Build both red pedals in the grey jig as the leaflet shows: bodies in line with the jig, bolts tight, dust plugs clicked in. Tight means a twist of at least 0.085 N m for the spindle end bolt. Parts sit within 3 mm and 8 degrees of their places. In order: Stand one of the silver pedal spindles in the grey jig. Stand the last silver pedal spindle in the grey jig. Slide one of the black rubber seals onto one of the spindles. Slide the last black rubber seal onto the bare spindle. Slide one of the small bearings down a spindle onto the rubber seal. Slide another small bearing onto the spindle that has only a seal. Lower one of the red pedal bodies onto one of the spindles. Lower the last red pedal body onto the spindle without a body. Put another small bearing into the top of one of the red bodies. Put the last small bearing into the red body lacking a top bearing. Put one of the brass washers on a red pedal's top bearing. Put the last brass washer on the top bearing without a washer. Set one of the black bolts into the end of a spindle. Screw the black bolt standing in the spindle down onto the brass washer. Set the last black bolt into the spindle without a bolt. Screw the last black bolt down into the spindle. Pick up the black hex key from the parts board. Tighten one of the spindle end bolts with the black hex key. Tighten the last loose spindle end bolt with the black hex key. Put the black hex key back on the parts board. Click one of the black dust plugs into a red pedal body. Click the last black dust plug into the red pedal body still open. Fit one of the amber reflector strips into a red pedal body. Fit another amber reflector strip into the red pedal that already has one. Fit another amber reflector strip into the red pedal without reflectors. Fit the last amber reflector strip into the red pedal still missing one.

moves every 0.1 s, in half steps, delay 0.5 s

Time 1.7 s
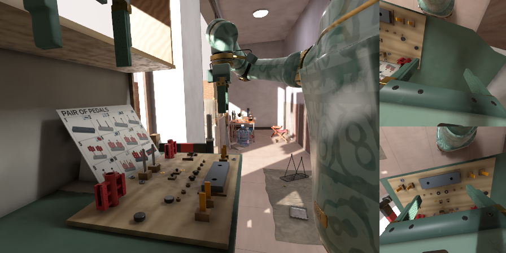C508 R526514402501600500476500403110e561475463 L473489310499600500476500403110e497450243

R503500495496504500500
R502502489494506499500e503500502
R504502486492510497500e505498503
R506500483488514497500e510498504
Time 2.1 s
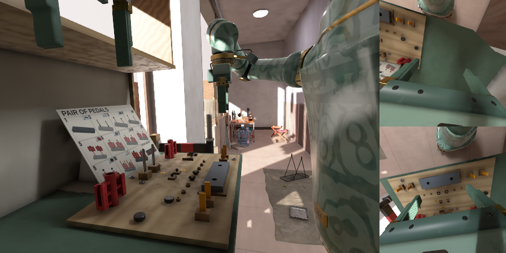C508 R526514402501600500476500403110e561475463 L473489310499600500475500403110e497450243

R508502476483518497500e513502506
R509500470480522494500e512498503
R510498466478526491500e513500506
R511494460474530489500e512498503
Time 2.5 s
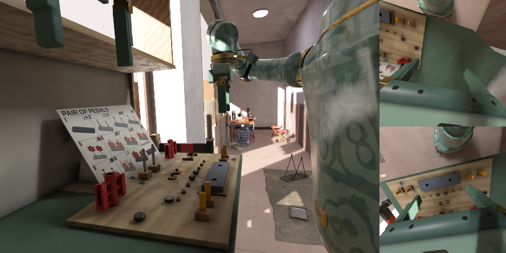C508 R526514401502600496472497404110e561475463 L473489310499600500475500403110e497450243

R510492454469536485500e519500507
R510486450466540483500e518500504
R511478445462544478500e518504504
R507468440459550472500e521506508
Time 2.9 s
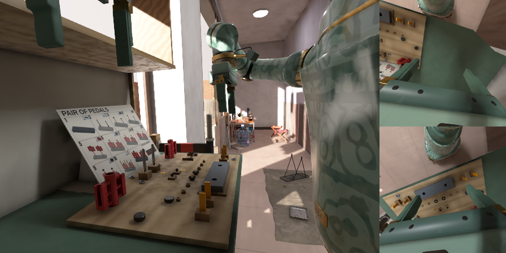C508 R528514395504598483458487410110e563475464 L473489310499600500475500403110e497450243

R503460438454556464500e525504509
R498450440451560458500e525502506
R491440443448564451500e526506507
R480430450443566443500e528510508
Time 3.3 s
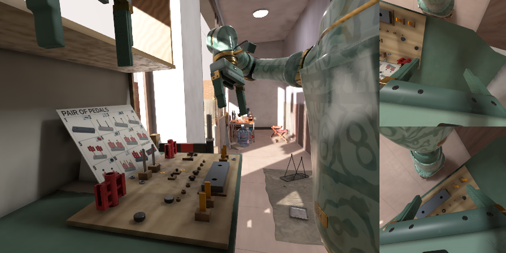C508 R530512385508591460433475430110e566474465 L473489310499600500475500403110e497450243

R467420458440568437500e528510508
R453414473437570428500e529506506
R443412490434570421500e530504505
R430414510430568416500e530506505
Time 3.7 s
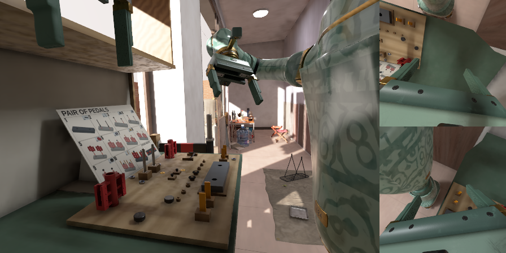C508 R530502372507570429405483474110e570475466 L473489310499600500475500403110e497450243

R417424531423568412500e530510505
R408438553419568407500
R404454574415566407500
R405472596410564406500
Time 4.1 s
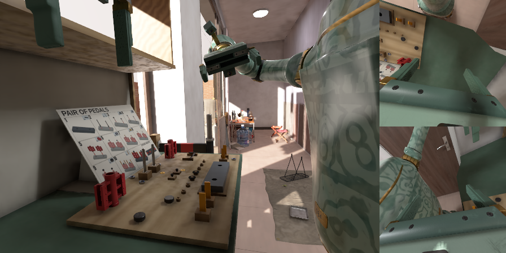C508 R522485364490534406408533522110e576476467 L473489310499600500475500403110e497450243

R408498613405564407500
R413520625402566411500
R421542627408566417500
R431560617420564424500e494494499 Le500502500
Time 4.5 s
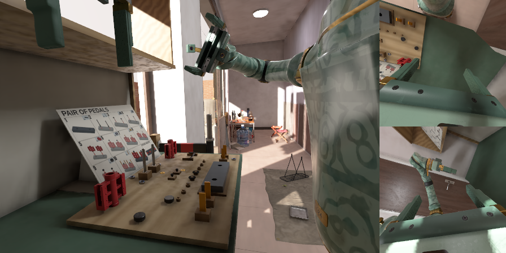C508 R503471372453500412467593518110e582477468 L473489310499600500475500403110e497450243

R444570602435560431500
R456578586446556436500
R472584572454552438500
R489588559463548439500e461488495
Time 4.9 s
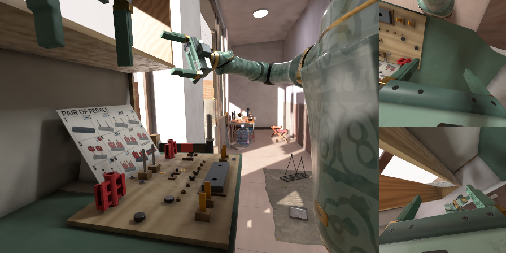C508 R484472397415497448527583451110e587480469 L473489310499600500475500403110e497450243

R505588545470544439500e459492493
R517586534473540441500e461492495
R528578522478536441500e458496492
R536570513481532443500e460494492
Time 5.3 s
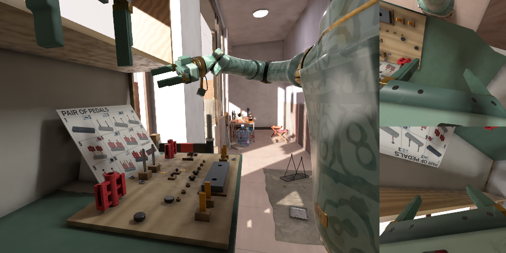C508 R472489417405528483526534410110e584478468 L473489310499600500475500403110e497450243

R541560502483526447500e463494491
R545548495487522449500e465496492
R548540495489518453500e466500490
R545530493492514457500e472498492
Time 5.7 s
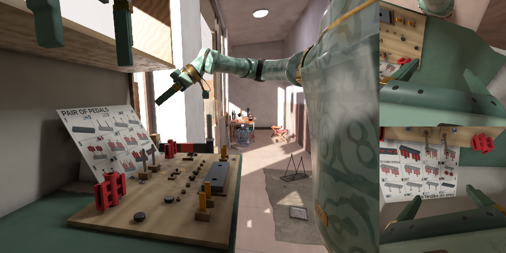C508 R474507427424565500504505400110e576476467 L473489310499600500475500403110e497450243

R544522490492510460500e475492491
R541516490494508464500e478498493
R538512493496508469500e476502492
R532510494496506472500e483498494
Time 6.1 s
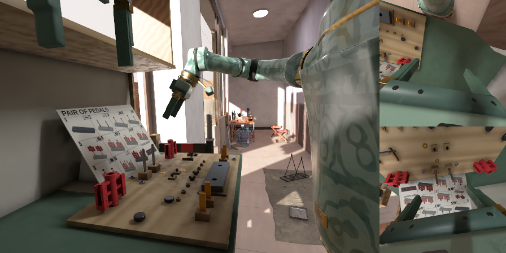C508 R484520427454589504485496401110e569476466 L473489310499600500475500403110e497450243

R528506494498504477500e489496495
R525500494497504482500e490500496
R519502496500502486500
R511502497499500490500
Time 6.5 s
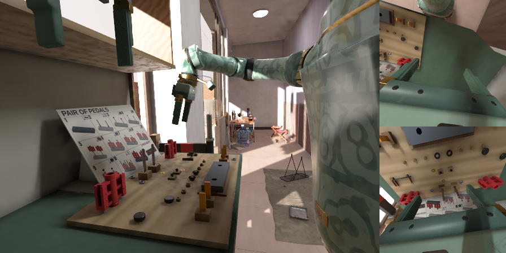C508 R493524426481598502477497403110e564475464 L473489310499600500475500403110e497450243

R506498499499500494500
R506498499
hold
hold
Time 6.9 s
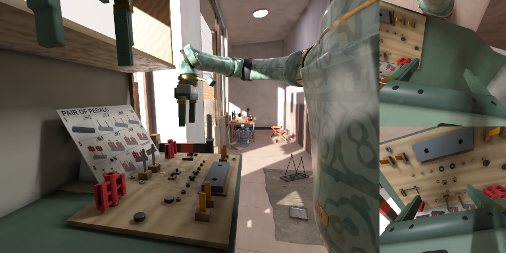C508 R499525425496600500473499404110e561475463 L473489310499600500475500403110e497450243

hold
R485504505500500500460
R467510512500500500460
R439518518501500498460
